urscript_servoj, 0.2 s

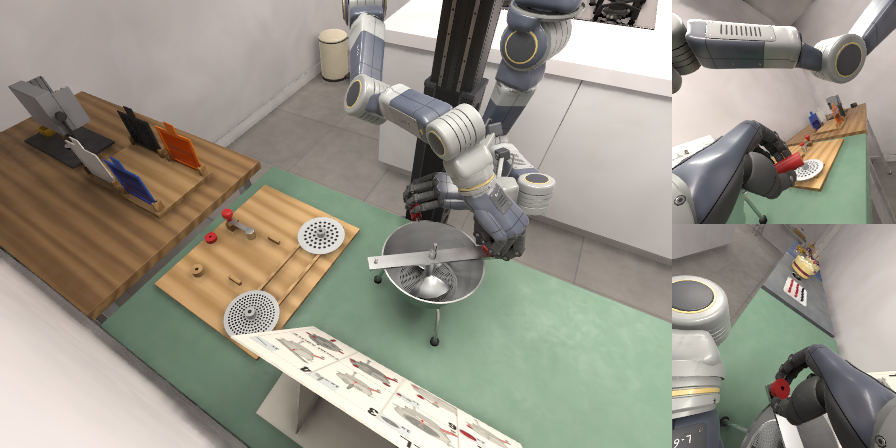R joints -39 73 -32 37 48 -71 -27, 443 326 174, 0 0 -100, 9 100 0, 22, tips 15 28 124, 24 65 126, 7 66 125, -10 41 64, -21 39 58. L joints 78 -3 -44 108 84 -96 -59, 388 137 144, 23 -71 -66, -52 49 -70, 18, tips 16 -31 124, 21 -64 126, 5 -64 125, -13 -63 122, -28 -61 109. Torso joints 653. Base. Camera 916 357 710, -49 -43 -76, -60 80 -5
servoj([-0.6823, 1.2749, -0.5652, 0.6453, 0.8455, -1.2415, -0.4751]) # right
rq_move(195) # right
set_thumb([0.015, 0.028, 0.124]) # right
set_index([0.024, 0.065, 0.126]) # right
set_middle([0.007, 0.066, 0.125]) # right
set_ring([-0.010, 0.041, 0.064]) # right
set_little([-0.021, 0.039, 0.058]) # right
servoj([1.3672, -0.0452, -0.7760, 1.8895, 1.4595, -1.6815, -1.0339]) # left
rq_move(208) # left
set_thumb([0.016, -0.031, 0.124]) # left
set_index([0.021, -0.064, 0.126]) # left
set_middle([0.005, -0.064, 0.125]) # left
set_ring([-0.013, -0.063, 0.122]) # left
set_little([-0.028, -0.061, 0.109]) # left
set_torso([0.653])
set_base([0.000, 0.000, 0.0000])

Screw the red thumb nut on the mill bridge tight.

servoj([-0.6971, 1.2059, -0.5900, 0.8123, 0.5646, -1.2489, 0.0230]) # right
rq_move(237) # right
set_thumb([0.017, 0.041, 0.121]) # right
set_index([0.023, 0.058, 0.124]) # right
set_middle([0.006, 0.060, 0.123]) # right
set_ring([-0.010, 0.041, 0.061]) # right
set_little([-0.021, 0.039, 0.057]) # right
servoj([1.3678, -0.0479, -0.7752, 1.8889, 1.4570, -1.6819, -1.0344]) # left
rq_move(247) # left
set_thumb([0.016, -0.042, 0.121]) # left
set_index([0.021, -0.058, 0.123]) # left
set_middle([0.004, -0.060, 0.123]) # left
set_ring([-0.012, -0.060, 0.121]) # left
set_little([-0.027, -0.059, 0.108]) # left
set_base([0.000, 0.000, -0.0002])
